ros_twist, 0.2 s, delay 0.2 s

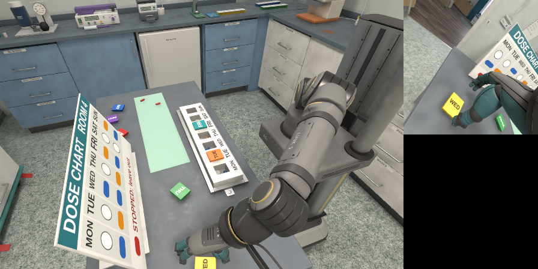R 564 337 61, 2 -1 -100, 94 -34 2, 69, tips 13 -1 104, 18 80 105, 4 80 105. Base. Camera 607 486 536, -22 -71 -67, -95 31 -2

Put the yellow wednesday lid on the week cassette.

twist: {linear: {x: -0.002, y: 0.006, z: -0.063}, angular: {x: 0.00, y: 0.00, z: 0.00}}
gripper: {position: 0.062}
thumb: {thumb_x: 0.002, thumb_y: 0.027, thumb_z: 0.000}
index: {index_x: 0.000, index_y: -0.038, index_z: -0.001}
middle: {middle_x: 0.000, middle_y: -0.026, middle_z: 0.000}
cmd_vel: {linear: {x: 0.000, y: 0.000}, angular: {z: 0.00}}
